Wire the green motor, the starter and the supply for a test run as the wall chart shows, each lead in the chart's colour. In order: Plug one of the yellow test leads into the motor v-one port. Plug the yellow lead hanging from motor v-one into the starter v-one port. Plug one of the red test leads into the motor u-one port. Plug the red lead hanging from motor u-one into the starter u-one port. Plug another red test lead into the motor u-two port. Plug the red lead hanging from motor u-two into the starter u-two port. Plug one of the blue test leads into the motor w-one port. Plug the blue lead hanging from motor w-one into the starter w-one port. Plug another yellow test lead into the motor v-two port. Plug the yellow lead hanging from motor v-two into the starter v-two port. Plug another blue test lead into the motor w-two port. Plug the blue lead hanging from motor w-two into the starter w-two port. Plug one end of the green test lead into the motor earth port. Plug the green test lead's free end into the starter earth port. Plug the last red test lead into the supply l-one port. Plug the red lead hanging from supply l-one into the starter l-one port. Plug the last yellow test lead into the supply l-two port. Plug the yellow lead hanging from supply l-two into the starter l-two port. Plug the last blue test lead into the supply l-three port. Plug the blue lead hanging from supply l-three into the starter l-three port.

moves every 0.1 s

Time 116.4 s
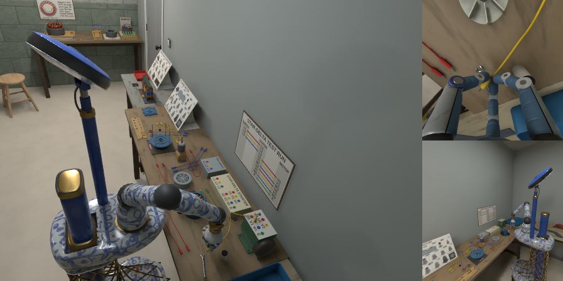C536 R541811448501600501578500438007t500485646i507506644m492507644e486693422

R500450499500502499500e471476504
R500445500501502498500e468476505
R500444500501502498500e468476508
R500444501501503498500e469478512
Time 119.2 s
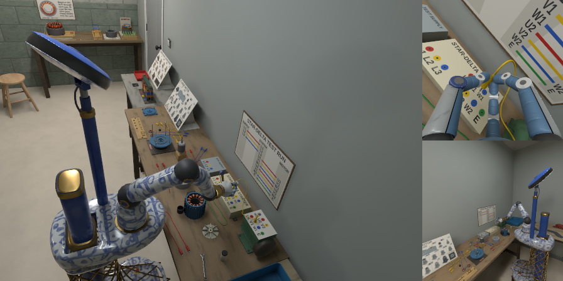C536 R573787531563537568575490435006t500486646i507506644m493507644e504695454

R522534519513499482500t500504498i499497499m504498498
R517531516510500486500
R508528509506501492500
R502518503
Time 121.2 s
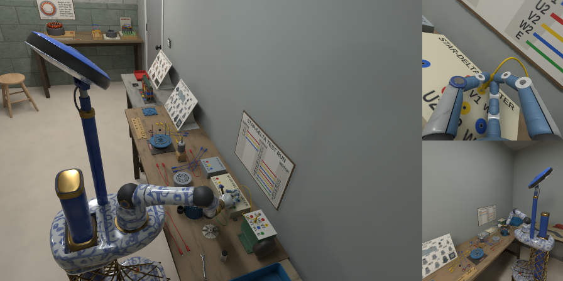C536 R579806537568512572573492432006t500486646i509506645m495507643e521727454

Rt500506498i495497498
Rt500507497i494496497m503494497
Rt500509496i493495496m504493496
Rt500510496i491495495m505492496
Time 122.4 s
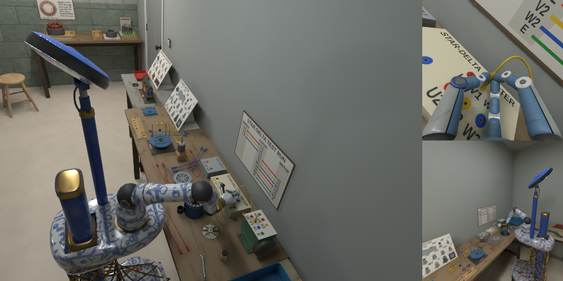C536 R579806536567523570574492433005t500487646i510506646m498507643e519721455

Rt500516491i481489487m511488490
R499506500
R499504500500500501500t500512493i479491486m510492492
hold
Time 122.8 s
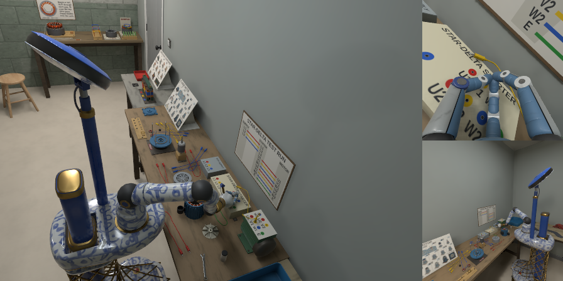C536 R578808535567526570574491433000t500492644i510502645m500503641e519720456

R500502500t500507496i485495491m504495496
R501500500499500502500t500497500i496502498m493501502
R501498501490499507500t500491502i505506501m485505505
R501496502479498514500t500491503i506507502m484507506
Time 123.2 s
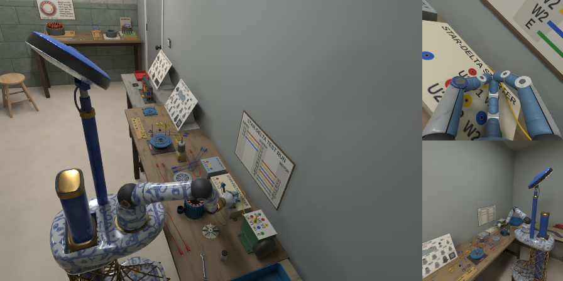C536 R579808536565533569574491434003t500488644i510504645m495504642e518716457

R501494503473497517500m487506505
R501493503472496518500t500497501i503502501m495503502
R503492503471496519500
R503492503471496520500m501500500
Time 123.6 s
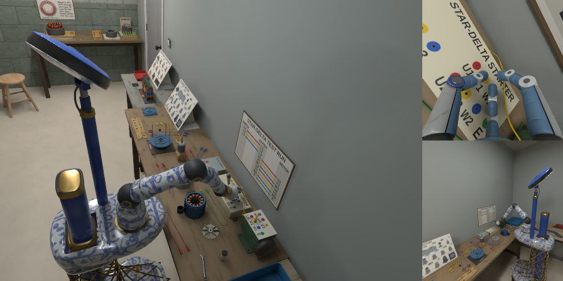C536 R579807536551567555580487441020t500482647i515509647m484509647e509700468

R503492504472495520500
R504493504473495520500
R505494504473494521500
R504495505475494520500
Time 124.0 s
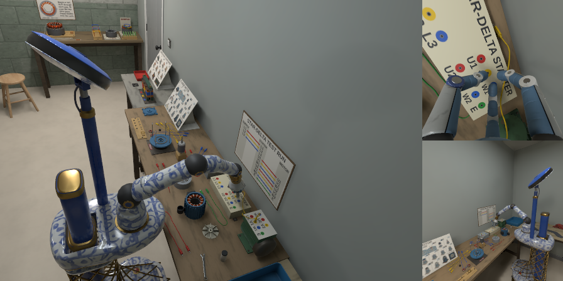C536 R579804537520596521588492454020t500482646i516509647m485509647e511704479

R502497503484497513500
R500499502493499505500
hold
R500501500
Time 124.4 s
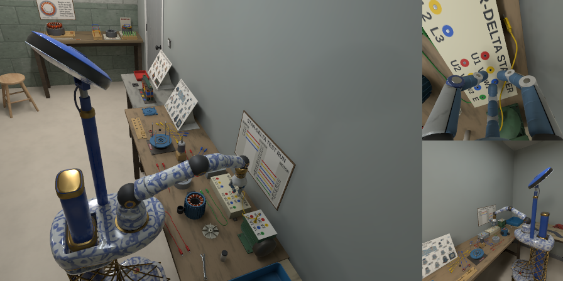C536 R579803538507599508590497457020t500482646i516509647m485509647e513712487

hold
hold
Rt500505500i496498500m505497500
hold
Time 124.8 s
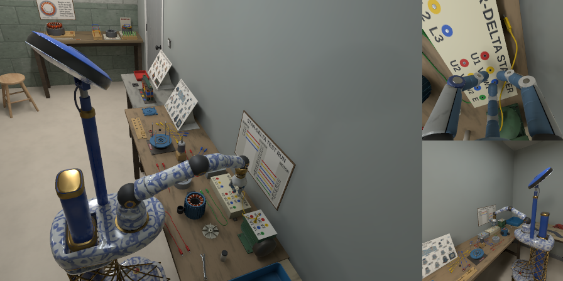C536 R579803538507599508590496457016t500484647i514508647m487508647e513712487

Rt500505500i496498500m505497499
Rt500504500i495497500m504497499
Rt500506497i492495496m509494495
Rt500502500i498499500m501499500
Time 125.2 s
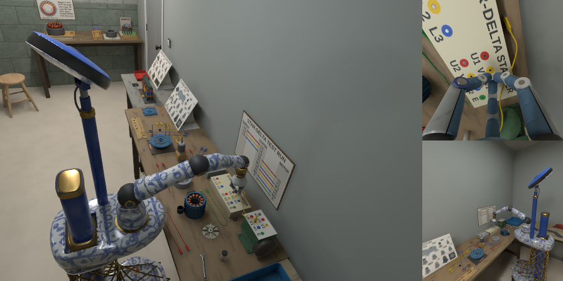C536 R579803538508599508590496457001t500491645i508504645m493504645e513712487

Rt500505498i493496496m506497497
Rt500512494i485492490m514492491
R499499500t500501500i498499500m501499500
R498498502t500498502i502502502m497502502
R497500502
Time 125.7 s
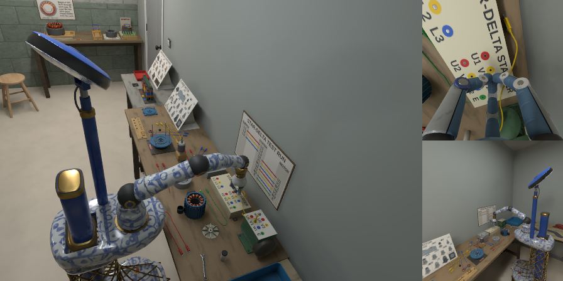C536 R579803538508599508590496457001t500491646i507504646m493504646e513711487

R498504501
R500507500e503505497
R500509500i501500500
R500509500
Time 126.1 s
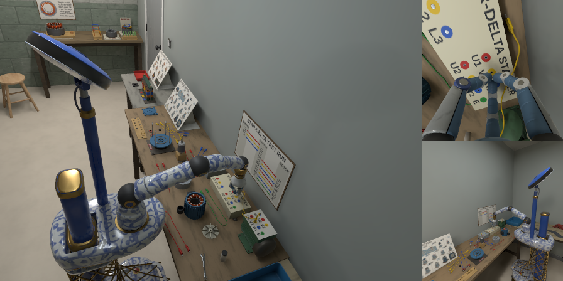C536 R578806538507599508590497457003t500490647i508505646m491505647e514713486

R500508501
R500506500
hold
hold
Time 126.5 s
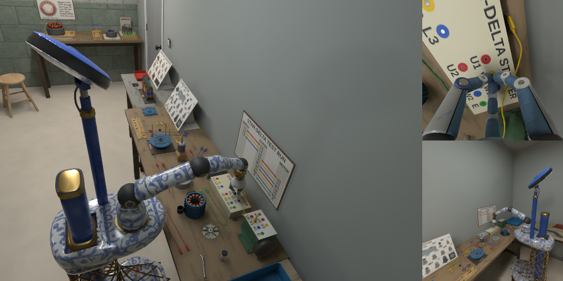C536 R578808538508599508590496457004t500490647i509505646m491505647e515714487

hold
R500500500t500495499i504503500m496503500
Rt500492499i507504500m493504500
R501496499t500493500
R501491499
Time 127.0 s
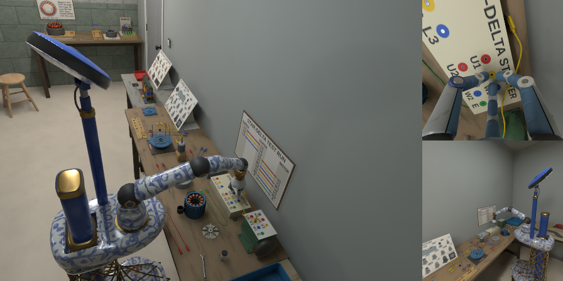C536 R578808538508599508590496457014t500485646i513508646m487508646e515714487

R501489499
R501490499
R501494499
R501497499
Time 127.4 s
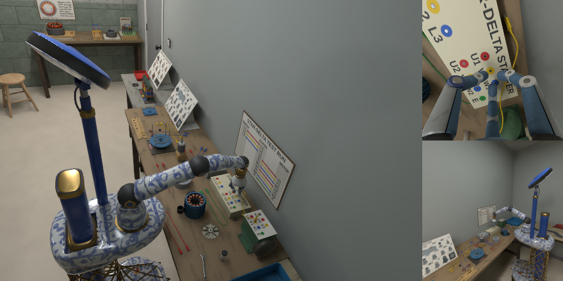C536 R579804538508599508590496457019t500482647i515509646m485509647e514712486

hold
hold
Rt500503500i498499500m502499500
Rt500505500i496498500m504497500
Rt500505500
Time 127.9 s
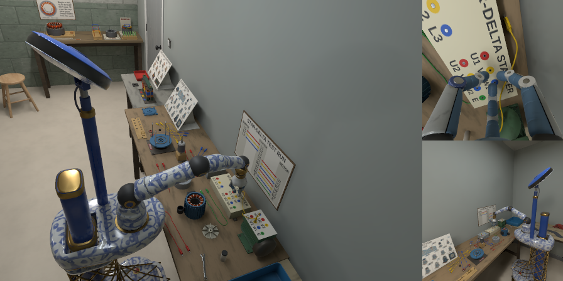C536 R579804537508599508590496457016t500485647i514508647m486508647e514712486

Rt500505500i496498500m504497500
Rt500502500m502499500
Rt500507496i491495495m509495495
Rt500501500i498499500m502499500
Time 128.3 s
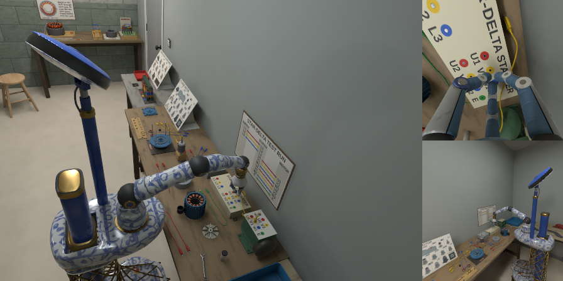C536 R579804537508599508590496457004t500490646i509505646m491505646e514712486

R499498501t500504498i495497497m505497497
R498498502t500504498i495497497m505497497
R498500501t500499501i501500501m499501501
R499504500t500501500i499499500m502499500
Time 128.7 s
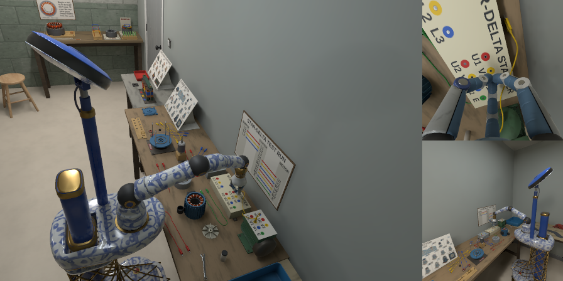C536 R579804538508599508590496457000t500492645i507504644m493504645e514712486

R500507500
R500509500t500499501i501501501m499501501
R500509500
R500508500
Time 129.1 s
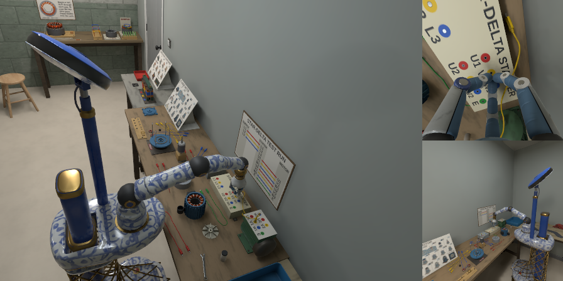C536 R579807538508599508590496457003t500491647i508505646m492505646e514713487

hold
hold
R499500500
hold
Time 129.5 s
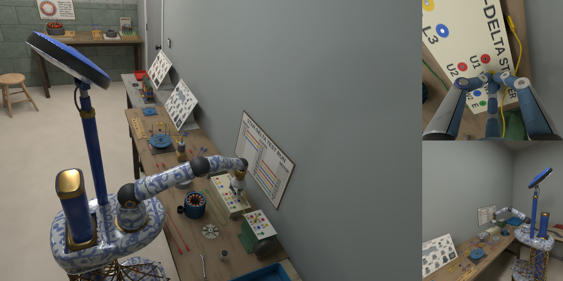C536 R579808538508599508590496457004t500490647i508505646m492505646e515714487

R500498500t500497499i502501500m498501500
R497489498501499499500t500492499i507504500m493504500
R495479495503498497500t500487500i512506500m488507500
R494477490506493493500t500485500i514508500m486508500
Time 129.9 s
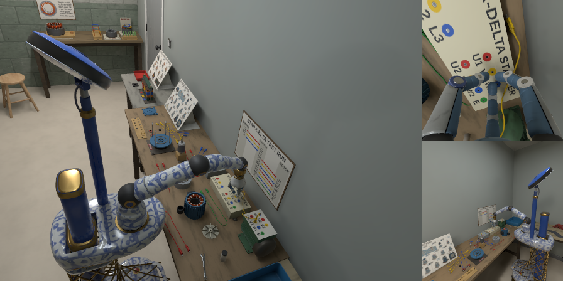C536 R578804537510599510591495458017t500483646i514508646m486508646e513709485

R495481485509489488500
R495488482512486484500
R496493481513484482500
R497497480512483480500
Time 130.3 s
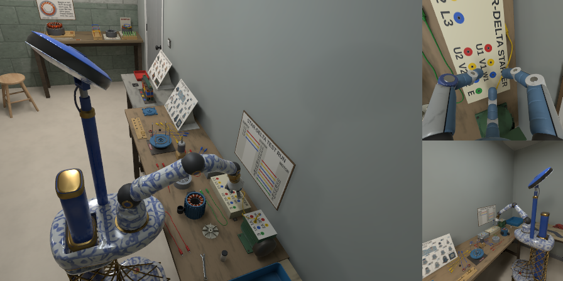C536 R576798531527592527594480474039t500472646i524514646m476514646e506696470

R498499479511483478500
R498500479508485477500
R498501479506487476500
R498501479503488476500
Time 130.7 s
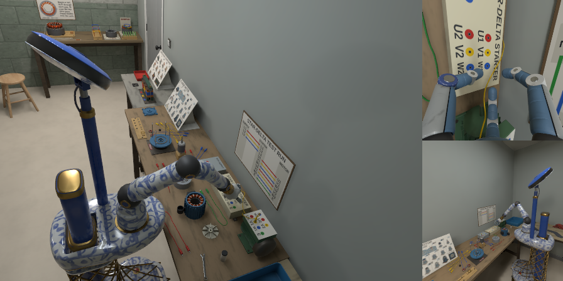C536 R576798523548575545587451491040t500472646i524514646m476514646e502691460

R498502477499490476500
R499502474494493475500
R501504471488495474500
R507510471484498474500
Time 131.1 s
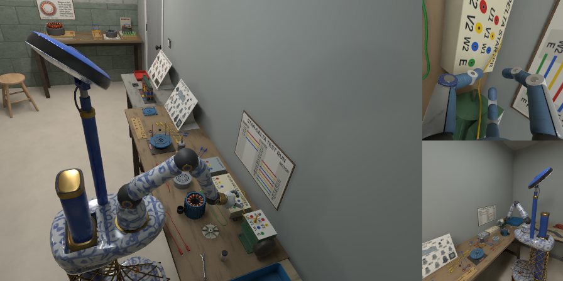C536 R576798512566559547564423507040t500472646i524514646m476514646e500688469

R513518475483500476500
R516521488488501485500
R516520500495501493500
R510513504
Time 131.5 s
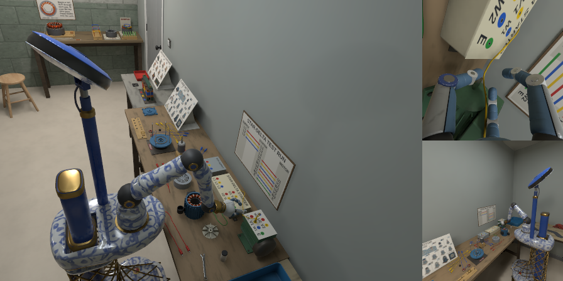C536 R582806506578550538545413521040t500472646i524514646m476514646e507697477

R504505503
hold
hold
hold
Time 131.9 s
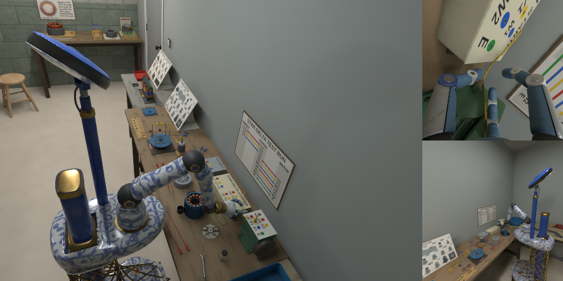C536 R583807506579549538544413521040t500472646i524514646m476514646e507699478

hold
R508504503499500501500
R515509507
R517510508
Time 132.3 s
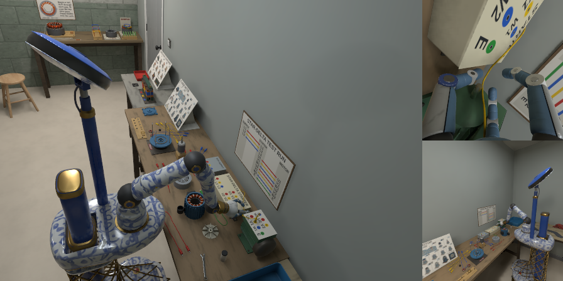C536 R586809508578550537545413522040t500472646i524514646m476514646e509701479

R514509507
R509506504
R505504503
R503501501
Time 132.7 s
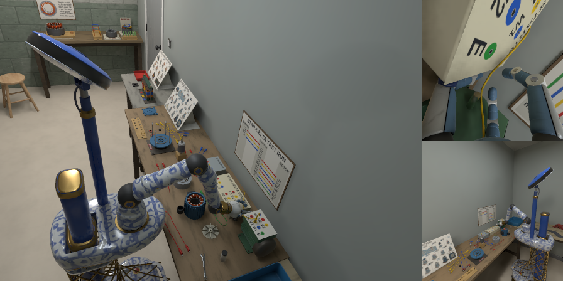C536 R591812510578550537545414522040t500472646i524514646m476514646e511704480

hold
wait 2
Rt500504500i497498500m504498500
hold
Rt500504500i497498500m504498500
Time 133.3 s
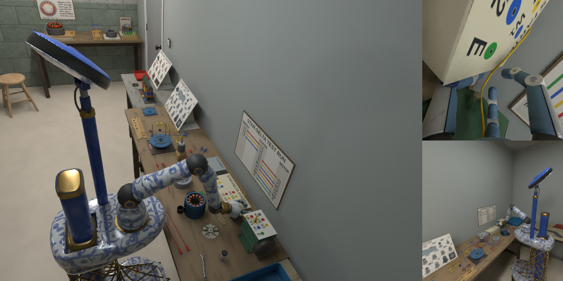C536 R591812510578550537545414522035t500475646i522513646m478513646e511705480

Rt500504500i497498500m504498500
Rt500504500i497498500m504498500
Rt500504500i497498500m504498500
Rt500504500i496498500m504497500
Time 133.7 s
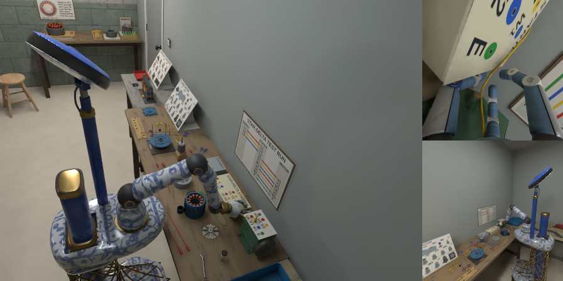C536 R591812510578550537545414522026t500480646i519511646m482510646e511705480

Rt500504500m504497500
Rt500504500i496498500m504497500
Rt500504500i496498500m504498500
Rt500504500i496498500m504498500
